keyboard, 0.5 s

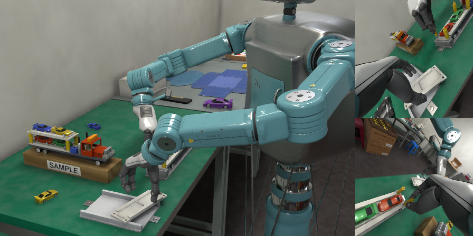R -76 511 1057, 1 100 -3, 16 -3 -99, 1, tips 16 34 124, 17 55 126, 6 45 63. L -87 534 868, 0 100 0, 79 0 -62, 64, tips 15 -7 124, 24 -87 125, 6 -87 125. Base. Camera 589, 0 36 93, 100 -1 0

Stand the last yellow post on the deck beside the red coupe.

R> f11 x1
